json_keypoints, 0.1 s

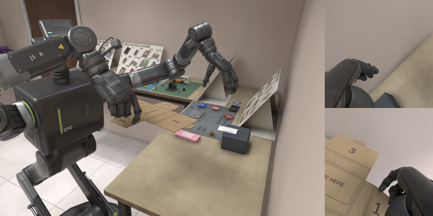R 428 -40 337, -6 13 -99, 100 4 -5, 34, tips 15 15 122, 15 82 121, 7 45 63, -10 43 56, -22 41 51. L 507 379 322, 0 0 -100, -100 0 0, 96, tips 15 12 123, 21 -106 124, 4 -106 125, -13 -107 122, -28 -104 102. Base. Camera 859 -424 633, -56 71 -43, 79 62 0
{"right": {"points": [435.4, -56.3, 455.3, 401.6, -41.5, 338.0, 455.1, -39.2, 335.1], "thumb": [14.7, 14.6, 121.8], "index": [15.4, 81.7, 120.8], "middle": [6.7, 44.6, 62.9], "ring": [-10.1, 43.3, 55.6], "little": [-21.9, 41.4, 50.8]}, "left": {"points": [507.2, 378.8, 442.0, 449.0, 378.5, 322.1, 565.0, 378.6, 321.9], "thumb": [15.0, 12.0, 123.1], "index": [21.1, -105.6, 124.2], "middle": [4.0, -106.2, 125.3], "ring": [-12.5, -106.9, 121.5], "little": [-28.1, -104.4, 102.2]}, "base": [0.0, 0.0, 0.000]}

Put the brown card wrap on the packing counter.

{"right": {"points": [438.8, -47.7, 442.4, 411.9, -33.1, 324.7, 450.8, -30.8, 322.6], "thumb": [15.0, 23.5, 119.9], "index": [16.9, 70.4, 118.8], "middle": [6.7, 44.7, 62.9], "ring": [-10.4, 42.8, 55.7], "little": [-21.1, 40.6, 51.4]}, "left": {"points": [505.6, 378.4, 432.7, 447.4, 375.1, 312.9, 563.2, 381.2, 312.6], "thumb": [15.0, 9.0, 124.1], "index": [21.1, -102.7, 125.2], "middle": [4.0, -102.2, 125.3], "ring": [-12.5, -102.9, 121.5], "little": [-28.1, -101.4, 104.2]}, "base": [0.0, -0.3, 0.000]}
